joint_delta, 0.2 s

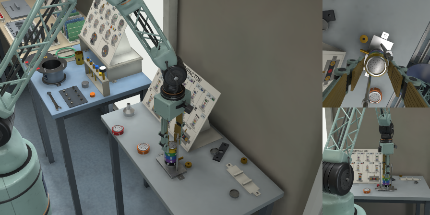R joints 21 31 120 0 29 -126, 625 -227 985, 0 0 -100, -97 -26 0, 59. Torso joints 152. Camera 6 -1200 2047, 40 68 -61, 86 -51 0

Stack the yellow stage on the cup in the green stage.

R500501500500500500507
